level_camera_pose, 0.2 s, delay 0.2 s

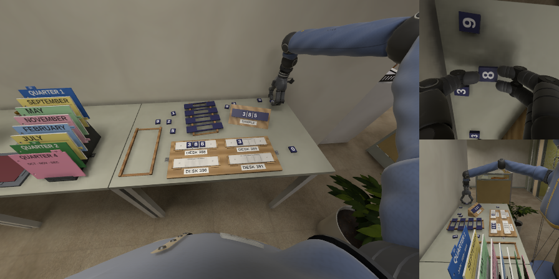R 430 571 817, 0 100 0, 8 0 -100, 29, tips 0 -28 159, 15 23 160, -15 24 160. Base. Head 1 50. Camera 606, 0 77 64, 100 0 0
R608643454500600500508500400029t500500500i500500500m500500500 B500500500 E500500

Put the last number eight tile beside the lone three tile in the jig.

R597629439500600500508500400014t500506498i500496499m500496499
